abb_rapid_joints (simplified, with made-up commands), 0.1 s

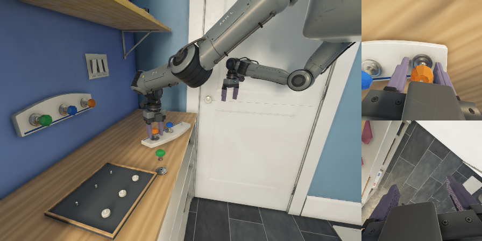R joints 21 -4 -10 83 1 -104 10, 543 -155 158, 0 0 -100, 0 -100 0, 94. L joints 34 28 -19 49 -72 -55 -108, 526 380 48, 0 0 -100, -4 100 0, 50. Torso joints 622. Base. Camera -170 708 405, 77 -53 -35, -56 -83 2
T_ROB_R: MoveAbsJ [21.1,-3.7,-9.8,82.6,0.5,-103.9,9.9], v10, fine, tool0;
T_ROB_R: g_MoveTo 94.0;
T_ROB_L: MoveAbsJ [33.7,28.0,-18.9,49.1,-72.0,-54.7,-107.8], v10, fine, tool0;
T_ROB_L: g_MoveTo 49.8;
Set_torso [621.9];
Set_base [0.0,0.0,0.0];

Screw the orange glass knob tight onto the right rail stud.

T_ROB_L: MoveAbsJ [33.3,27.6,-17.4,49.1,-71.9,-55.8,-103.2], v60, fine, tool0;
Set_base [0.0,-0.1,0.0];
